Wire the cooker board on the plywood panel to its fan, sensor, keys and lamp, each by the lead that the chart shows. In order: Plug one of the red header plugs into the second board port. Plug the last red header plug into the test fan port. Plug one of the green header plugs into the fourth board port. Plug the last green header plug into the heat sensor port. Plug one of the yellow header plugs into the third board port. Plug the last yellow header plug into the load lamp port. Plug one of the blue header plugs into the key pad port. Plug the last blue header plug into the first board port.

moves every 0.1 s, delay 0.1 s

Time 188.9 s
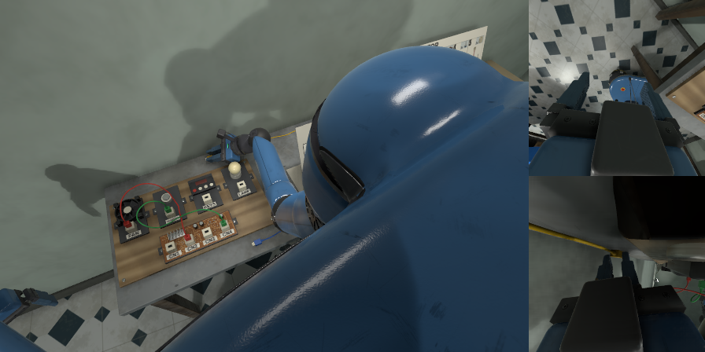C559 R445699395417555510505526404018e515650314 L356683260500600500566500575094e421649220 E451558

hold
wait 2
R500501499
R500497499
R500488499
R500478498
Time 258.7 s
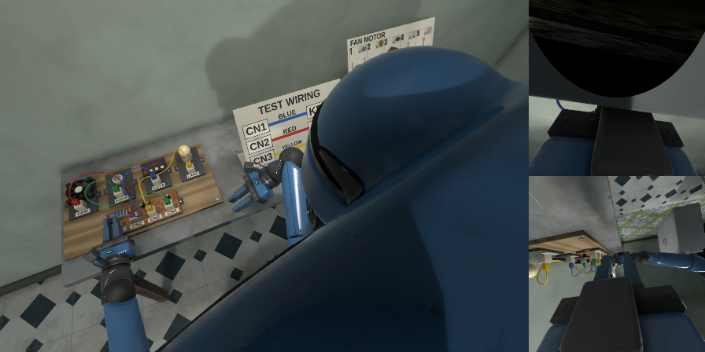C559 R473684336425557467540500408025e524657276 L381688327461504592408501461015e445656211 E451558

hold
hold
R499497502502500501500 L501499498
R498493505504500502500 L503498495
R497488508506500503500 L505496488
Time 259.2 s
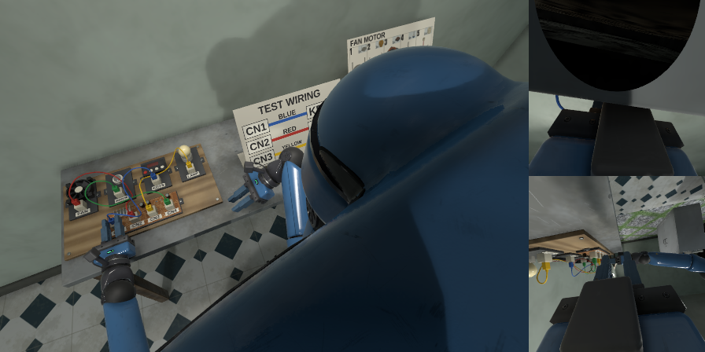C559 R473684337425557468540501408025e524657276 L381688327461505592408501461025e445656211 E451558

R496485510509500504500 L508492482
R495483511511500504500 L509485480
R494483512511500505500 L508478481500500500525
R495485511510500505500 L506476484
R496488510508500504500 L506477485
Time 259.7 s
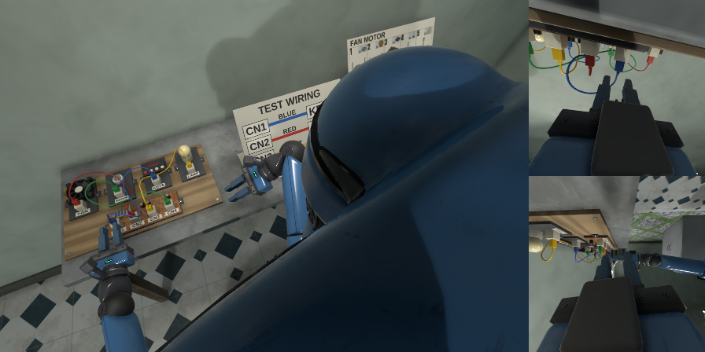C559 R471676342421557477540520410025e524657277 L385681318461505592408501461025e452657201 E451558

R497491507505500502500 L509479479
R498494505503500501500 L512481472
R499497502502500501500 L513488470
L512494472
L509498480
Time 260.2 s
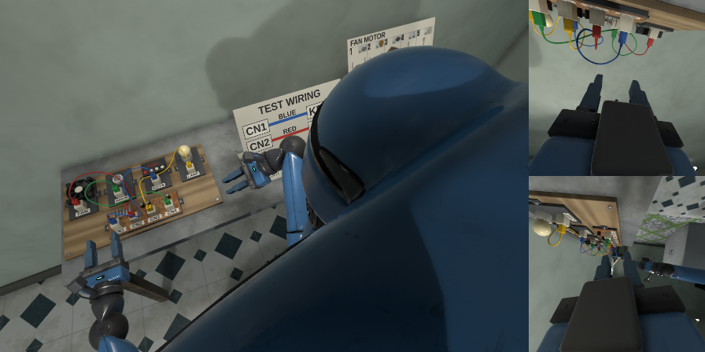C559 R469672346418555483539530413025e524657278 L390671305461505592408501461050e461656188 E451558

R500500500 L505499488
L502500495
hold
hold
hold
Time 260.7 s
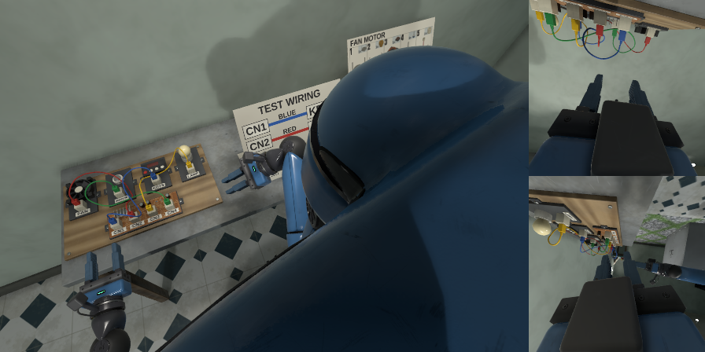C559 R469672346418555483539530413025e524657278 L393671299461505592408501461050e466654183 E451558

hold
hold
hold
hold
hold
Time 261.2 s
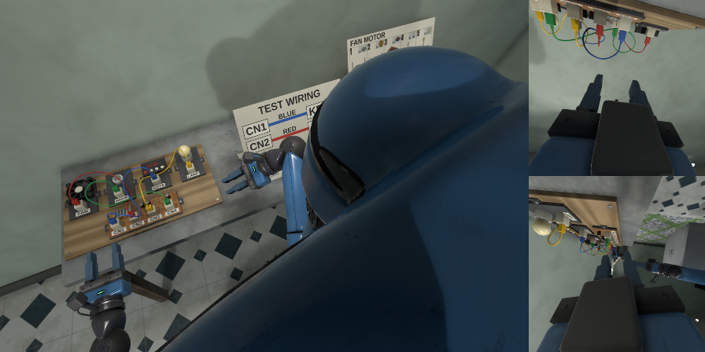C559 R469672346418555483539530413025e524657278 L393671299461505592408501461050e465655184 E451558

hold
hold
hold
hold
hold
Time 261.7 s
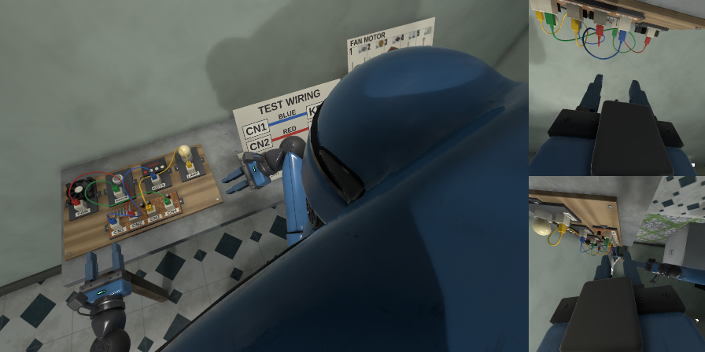C559 R469672346418555483539530413025e524657278 L393671299461505592408501461050e465655184 E451558

done
